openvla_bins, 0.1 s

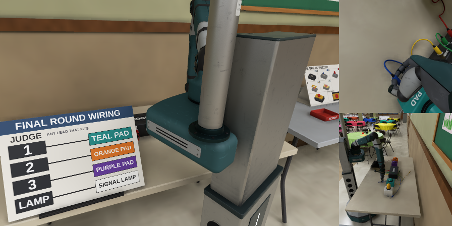R 141 86 1152, 51 62 60, -74 67 -7, 1, tips 18 35 106, 19 57 107, 7 45 63. Base. Camera 583, 4 -91 -41

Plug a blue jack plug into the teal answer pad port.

128 128 129 128 128 128 0 128 128 128 128 128 128 128 128 128 128 128 128
